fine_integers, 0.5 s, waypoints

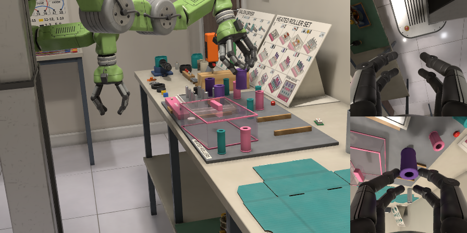R 544 39 947, 18 -44 -88, 92 38 0, 31, tips 19 -23 147, 18 25 147, -18 16 145, -18 -16 145. L 140 183 821, 0 0 -100, -96 26 0, 40, tips 18 28 147, 18 -28 147, -18 -28 147, -18 28 147. Base. Camera 51 -1343 1245, 18 94 -29, 98 -21 -6
54391,3888,94707,15014,22469,-3779,3146,1874,-2264,14687,1842,2482,14668,-1842,1621,14472,-1842,-1603,14482,14030,18270,82107,19046,-24962,21,4028,1828,2837,14686,1842,-2791,14707,-1842,-2777,14660,-1842,2808,14671,0,0,0

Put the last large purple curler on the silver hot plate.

50372,15106,95801,15052,22526,-3756,1656,1873,-1864,14581,1842,1859,14534,-1842,1874,14566,-1842,-1853,14556,14025,18247,82106,19193,-24913,-18,4039,1828,2890,14681,1842,-2866,14704,-1842,-2787,14655,-1842,2789,14694,-39,-2,-1
